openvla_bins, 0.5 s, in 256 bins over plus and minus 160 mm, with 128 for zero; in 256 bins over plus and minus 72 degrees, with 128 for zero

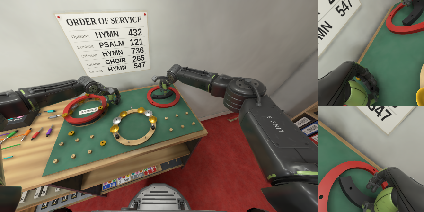R 32 -98 729, -1 69 72, -30 -69 66, 28, tips 15 26 124, 23 68 125, 6 68 125, -10 40 66, -21 39 60. L -278 -26 688, 0 70 71, -30 68 -67, 11, tips 16 -33 124, 23 -61 125, 7 -59 125, -10 -40 62, -21 -39 56. Base. Head 0 46. Camera 517, 0 -70 -72

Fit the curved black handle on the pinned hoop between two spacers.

128 128 128 128 128 128 72 128 128 128 128 128 128 128 128 128 128 128 128 128 128 128 154 106 84 128 109 109 0 128 126 128 128 129 128 128 128 128 127 127 125 127 126 126 128 128 128 128 128
